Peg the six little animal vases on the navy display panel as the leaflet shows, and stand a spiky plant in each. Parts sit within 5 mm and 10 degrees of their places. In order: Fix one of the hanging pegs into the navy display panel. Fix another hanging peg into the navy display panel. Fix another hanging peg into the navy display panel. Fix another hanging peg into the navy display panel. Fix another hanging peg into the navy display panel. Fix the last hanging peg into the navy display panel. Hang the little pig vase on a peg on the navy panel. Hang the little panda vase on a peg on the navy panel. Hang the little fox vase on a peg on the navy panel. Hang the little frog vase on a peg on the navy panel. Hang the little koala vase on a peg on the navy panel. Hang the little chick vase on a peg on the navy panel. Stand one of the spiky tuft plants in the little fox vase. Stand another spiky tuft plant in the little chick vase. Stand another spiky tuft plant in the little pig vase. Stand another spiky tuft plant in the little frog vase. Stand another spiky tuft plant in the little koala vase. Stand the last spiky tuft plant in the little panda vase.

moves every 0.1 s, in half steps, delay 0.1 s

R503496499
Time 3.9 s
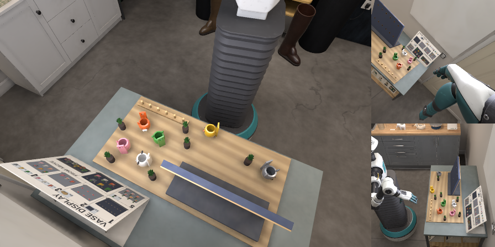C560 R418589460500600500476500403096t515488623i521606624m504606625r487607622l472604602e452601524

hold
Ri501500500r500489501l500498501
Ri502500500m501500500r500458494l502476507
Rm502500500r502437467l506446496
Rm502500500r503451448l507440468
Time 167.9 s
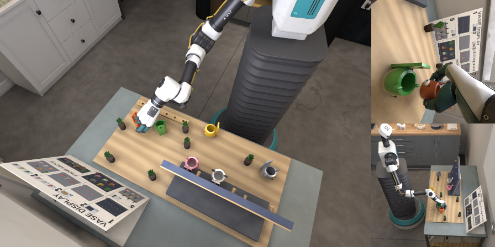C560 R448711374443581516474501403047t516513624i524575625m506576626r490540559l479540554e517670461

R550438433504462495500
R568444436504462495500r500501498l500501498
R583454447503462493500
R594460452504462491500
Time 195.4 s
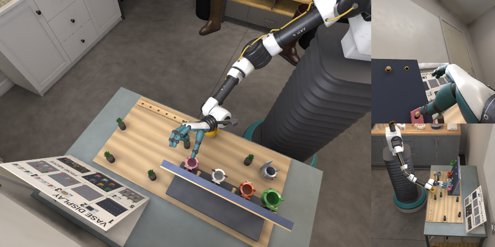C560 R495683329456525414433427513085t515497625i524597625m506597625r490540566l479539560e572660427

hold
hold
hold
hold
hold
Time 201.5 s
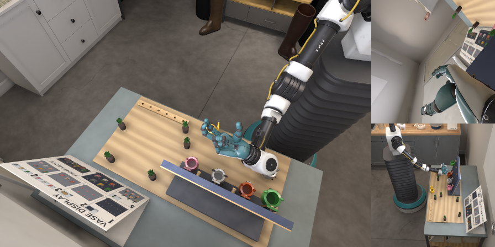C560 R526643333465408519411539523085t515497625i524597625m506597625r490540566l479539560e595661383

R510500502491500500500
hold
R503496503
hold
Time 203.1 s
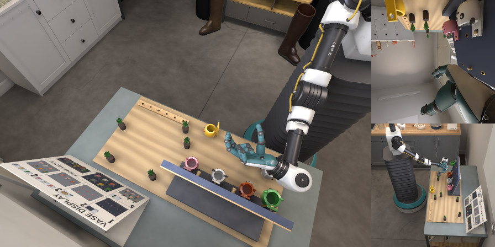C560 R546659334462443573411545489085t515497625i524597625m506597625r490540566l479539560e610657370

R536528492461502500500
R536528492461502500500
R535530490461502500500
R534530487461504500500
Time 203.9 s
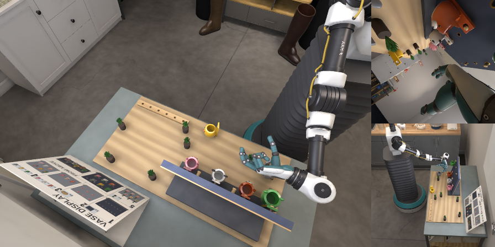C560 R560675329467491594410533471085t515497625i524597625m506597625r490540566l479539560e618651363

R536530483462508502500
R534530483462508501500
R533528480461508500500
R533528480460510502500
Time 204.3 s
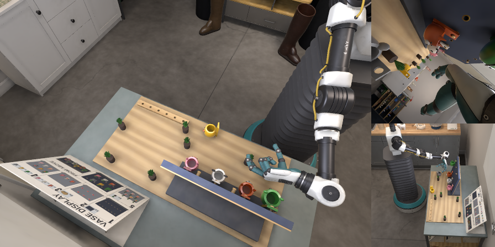C560 R567683325472516594408523468085t515497625i524597625m506597625r490540566l479539560e622649361

R533528480462512502500
R534528478462512501500
R534530478462512501500
R531528479462512501500
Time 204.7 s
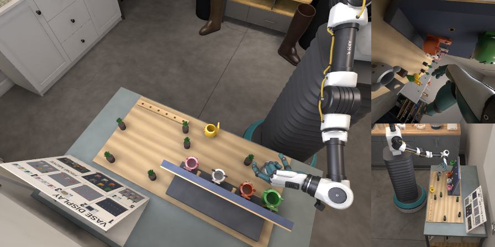C560 R574691320479542588405514471085t515497625i524597625m506597625r490540566l479539560e625648359

R530528478462512501500
R530526478464514501500
R528526477464514501500
R526524477464516501500
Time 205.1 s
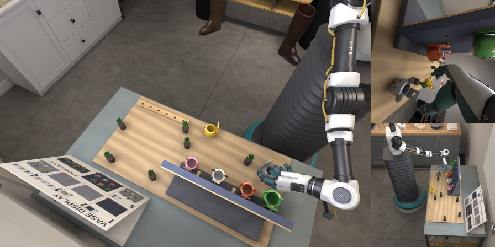C560 R580698315486563576403506478085t515497625i524597625m506597625r490540566l479539560e628648360

R522524479464516501500
R517522488471512502500
R510520498479508502500
R505512502491506500500
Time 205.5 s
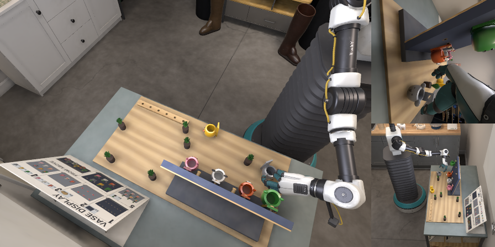C560 R584705310492579561401500486085t515497625i524597625m506597625r490540566l479539560e630652362

hold
hold
hold
hold
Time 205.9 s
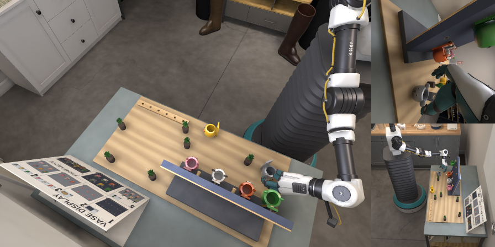C560 R584706310493580559401500488085t515497625i524597625m506597625r490540566l479539560e629651361

hold
R500496504
hold
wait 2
R501520518497500501500t500504500i500495500m500495500
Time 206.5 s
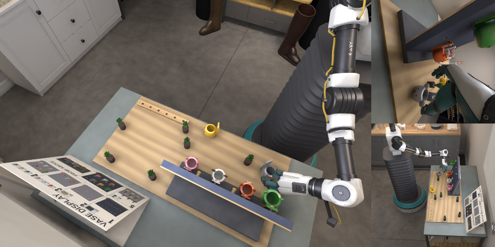C560 R584706310493580559401500488085t515497625i524597625m506597625r490540566l479539560e629652362

R499542532
R499552541t500504500i500495500m500495500
R498542534t500503500i500495500m500495500
R500534529t500503500i500495500m500495500
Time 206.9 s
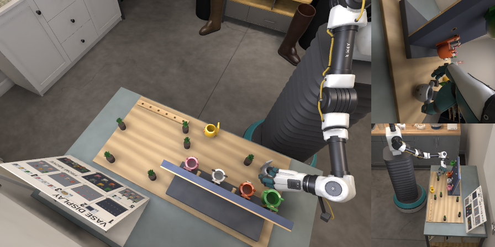C560 R583715316493581558401500488075t515501625i524591625m506592625r490540566l479539560e630659368

R501526522t500503500i500495500m500495500
R500516515t500503500i500495500m500495500
R500508509t500503500i500495500m500495500
R502502505t500503500i500495500m500495500
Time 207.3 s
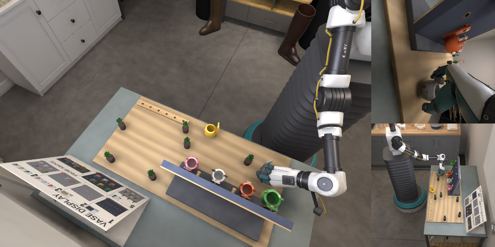C560 R583720320493581558401500488065t515505625i524584625m506585625r490540566l479539560e630662371

Rt500503500i500495500m500495500
Rt500503500i500495500m500495500
Rt500504500i500495500m500495500
Rt500504500i500495500m500495500
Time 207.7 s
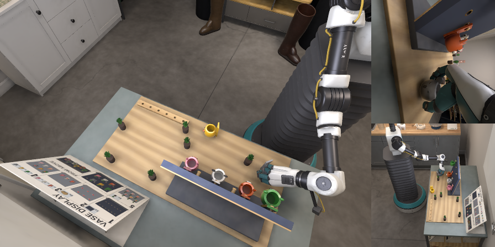C560 R583721320493581558401500488055t515508625i524578625m506579625r490540566l479539560e630662371

Rt500504500i499500500m500495500
Rt500505500m500495500
Rt500501500i500498500m500499500
Rt500505500i500495500m500498499r500500499l500501499
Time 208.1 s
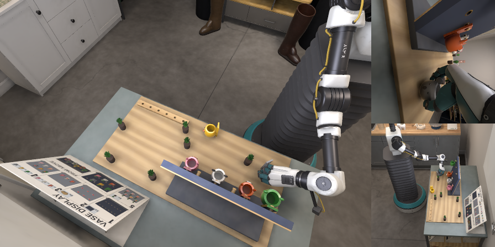C560 R583721320493581558401500488049t515511625i523577626m506575626r490540566l479539560e630662371

Rt501510499i500493499m500495498r500500497l500500497
Rt501512499m500494498
Rt501513499i499493499m500493499r500500497l501500497
R502494501r500500497
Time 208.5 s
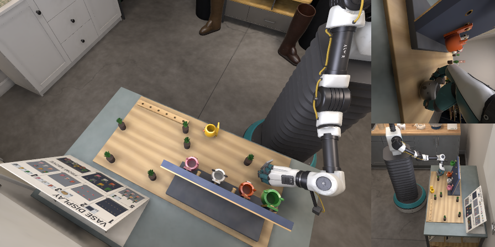C560 R583721321493581558401500488047t515512625i524574625m507574625r491540563l479539557e630662371

R502480501l501501498
R500466500498498499500r500500497l500500498
R492454494498486495500
R482448487500472491500t500513498r499500497l500500498
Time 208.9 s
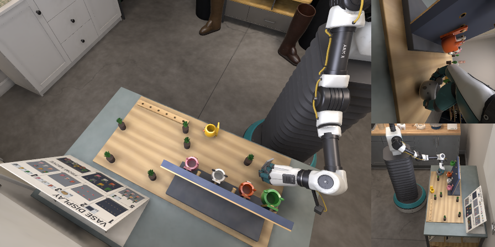C560 R583717320493581558401501487047t515512625i523574626m507574626r491540560l479539554e630663372

R474446484499464488500
R472446485499462488500
R470446489499462488500r500501499l500501499
R467448490499462488500
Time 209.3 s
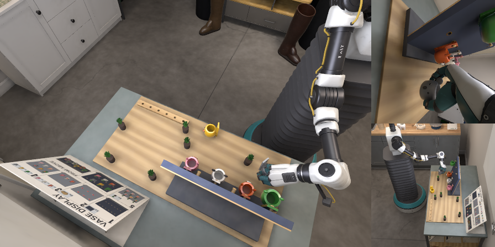C560 R576706317485583554408509462047t515512624i523574626m507574626r490540558l479540553e629666376

R465450495499464488500
R463452499500464491500r500501499l500501499
R462456501500462491500
R460460502500462491500
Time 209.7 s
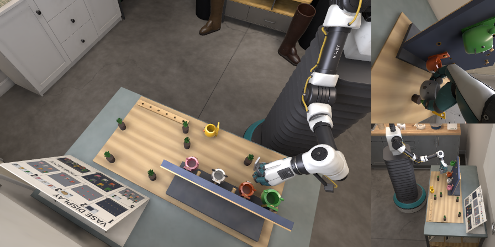C560 R568697315478585549422515439047t515512624i523574626m507574626r490541557l478541551e624669380

R457464503499462493500m499494498r500502499
R457466503499462493500
R457468503499462493500
R456468500499462493500
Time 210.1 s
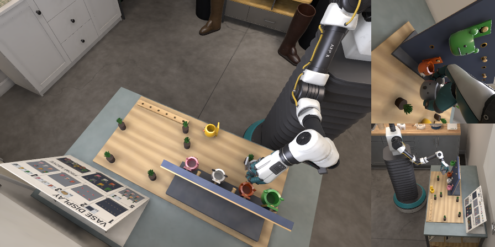C560 R557690315470587540446519418047t515512624i523574626m506574626r490543556l478541551e613670384

R454470499499462493500
R455472497501462494500
R455472497501462494500
R458472496499462493500
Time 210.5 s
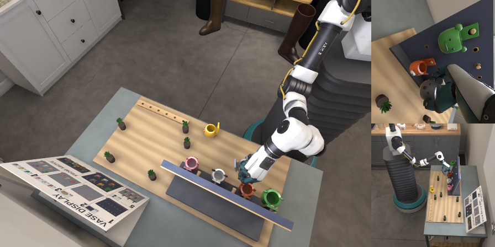C560 R547685314464588531472522407047t515512624i523574626m506574626r490543556l478541551e600667388

R457470498499462493500
R457470498498462495500t499513499i500494499
R458472501498462495500
R460474502498462495500
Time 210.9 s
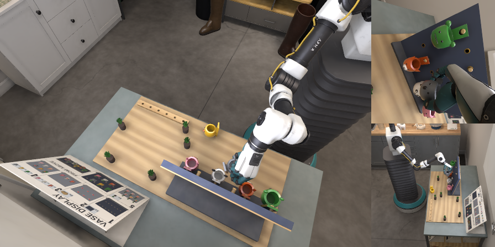C560 R537680313461590520500522402047t514512624i524574626m506574626r490543556l478541551e587662391

R462472502498462495500
R461472504496462494500
R462472507496462494500
R463474510496462494500
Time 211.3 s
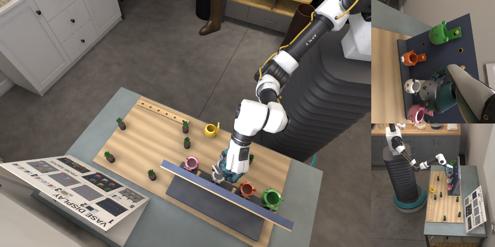C560 R529676313461592508528520406047t514512624i524574626m506574626r490543556l478541551e576654395

R466472511494462495500
R467474514494462495500
R468474516494462495500
R472474518491462496500
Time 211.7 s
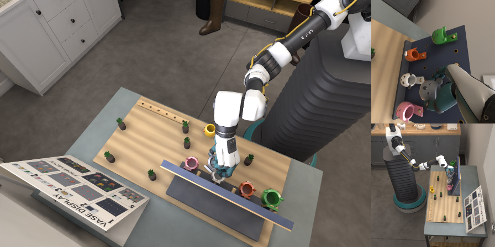C560 R522672315463593495550515415047t514512624i524574626m506574626r490543556l478541551e570648397

R475476522489464495500
R478480521491466496500
R480486511493472497500
R486494496495482498500
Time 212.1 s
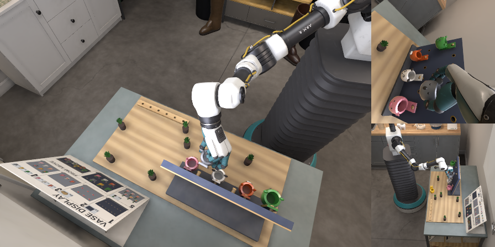C560 R517669318470593480571508430047t514512624i524574626m506574626r490543556l478541551e564640400

R496496494496490498500
hold
hold
Rt502513499m500493498
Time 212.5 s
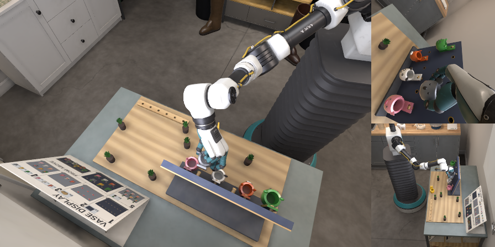C560 R515669316472593476576506435047t514512624i524574626m506574626r490543556l478541551e563637396

hold
hold
hold
hold
hold
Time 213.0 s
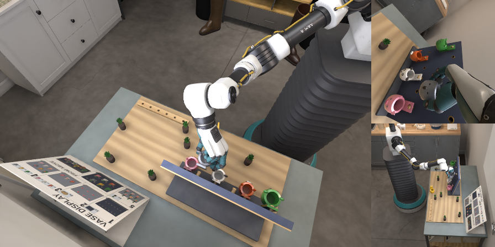C560 R515669316472593476575506435047t515512624i524574626m506574625r490543556l478541551e563637396

R502494496497500503500
R500494491493500506500
R499496488493500506500
R498496490496500505500t499513499i499493499
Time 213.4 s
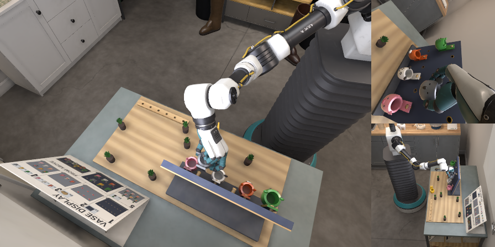C560 R514669314470591473575506434047t515512624i524574626m506574625r490543556l478541551e564637396

R496496489
R496498489
R498500490
R501500494
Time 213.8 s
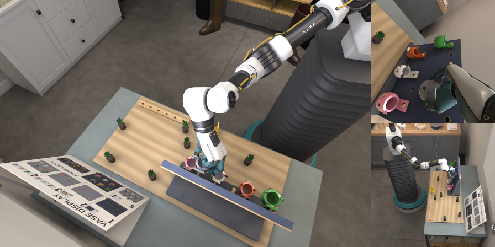C560 R513669312469591473575506434047t514512625i523574626m506574625r490543556l478541551e565636392

R502500496
R502500501
R502498501
R503496499
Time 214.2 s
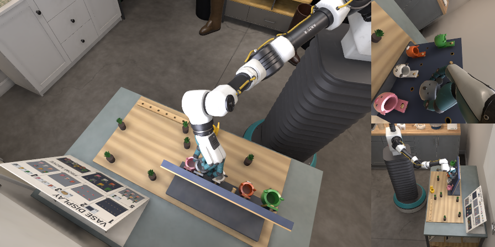C560 R512670311469591473575506434047t514512625i523574626m506574625r490543556l478541551e566635390

Rt501513499
R504494502
hold
hold
hold
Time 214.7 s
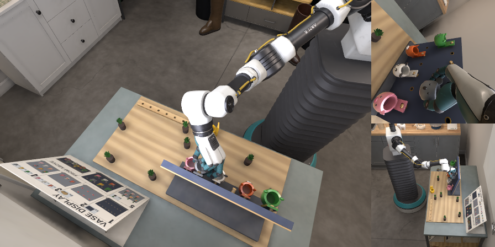C560 R512670310469591473575506434047t514512625i523574626m506574625r490543556l478541551e566634389

R504496502t501510499i500495499m500495498
R504498502t500503500i500498500m500498500
Rt500499500i500501500m500501500
R505496504t500497500i500503500m500503500
Rt500495500i500505500m500505500
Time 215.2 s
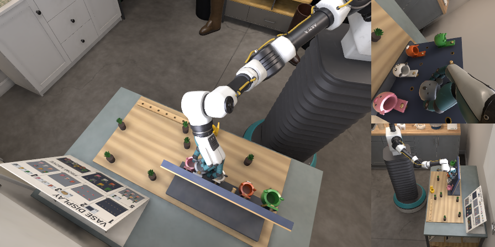C560 R512671310469591473575506434051t515510625i524576626m506575626r490543556l478541551e566634389

Rt500485500i500519500m500519500r500498504l500500503
Ri500520500m500521500l500499503
Rt500492499m500515499r500498507l501498506
Rr500500504
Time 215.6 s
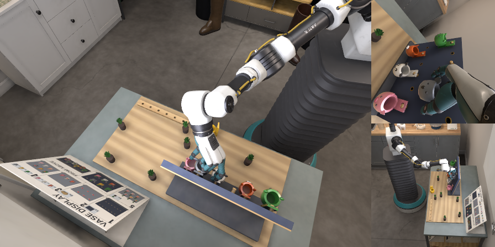C560 R512670310469591473575506434085t515496625i524596626m506596626r490541560l478540555e566635389

R505494504r500500504l500500503
R510490516l500500502
R518486532r500500502
R524482548
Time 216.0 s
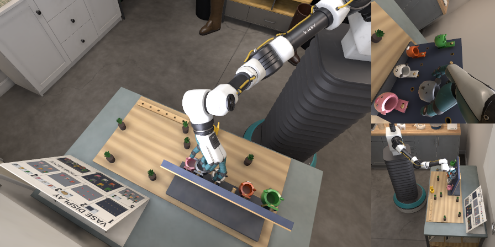C560 R513670312469591473575506434087t515496624i524597626m506598625r490541564l478540558e565636391

R529482553498500499500t500501500r500499501l500500501
R533496534487498494500r500499501
R534514511474496488500
R533526495467494485500
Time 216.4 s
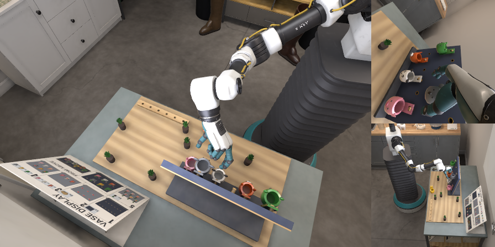C560 R520669320472589465576498435086t515497624i524597626m506598625r490540566l478539559e559640413

R531528490465494486500
R529526489465496486500
R527526488465498486500
R525524487466498489500
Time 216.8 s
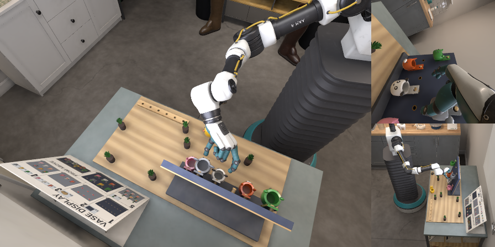C560 R525675317481581445577478440086t515497624i524597626m506598625r490540566l478539560e558640422

R525526487466500489500
R527524488465502491500
R529522489465504491500
R529518489465508491500
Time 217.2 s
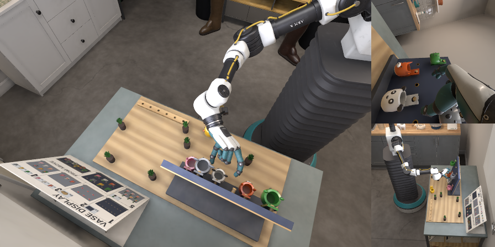C560 R531680313486564424574456449086t515497624i524597626m506598625r490540566l478539560e560643427

R529516489467508491500
R524516487474508495500
R517512486481506498500
R509506489
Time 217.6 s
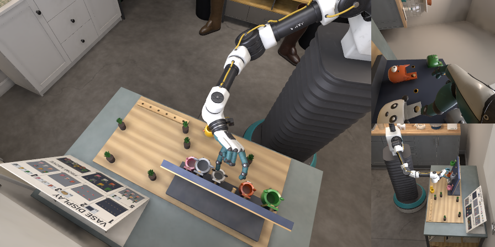C560 R535684310483549414569443454086t515497624i524597626m506598625r490540566l478539560e563649427

hold
R503496499500500500500
R504496502
R504496502
R503496499
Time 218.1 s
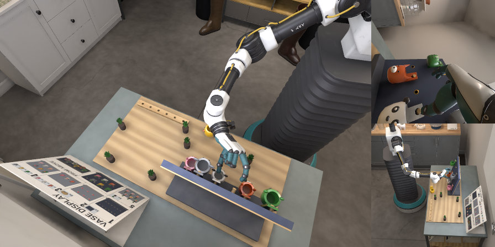C560 R536684309483548414568443455086t515497624i524597626m506598625r490540566l478539560e564649426

R500502489
R498510479498500499500
R497510477
R497506481
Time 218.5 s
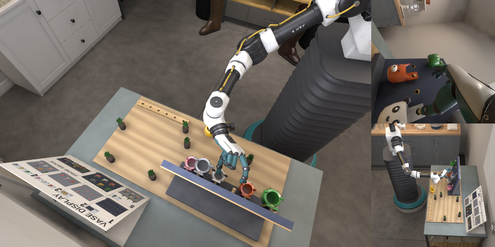C560 R535685307483547414568442455086t515497624i524597626m506598625r490540566l478539560e565651423

R498504486
R499502488
R500500491
R500498491t500500501
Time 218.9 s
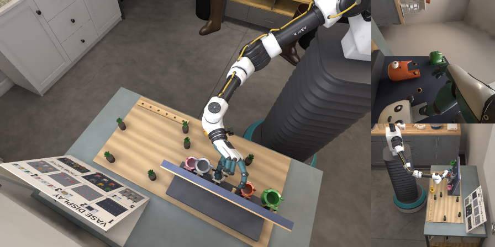C560 R534687303483547413568442455086t515496624i524597626m506598625r490540566l478539560e567653417

hold
hold
R505496504t500501500
R508492512
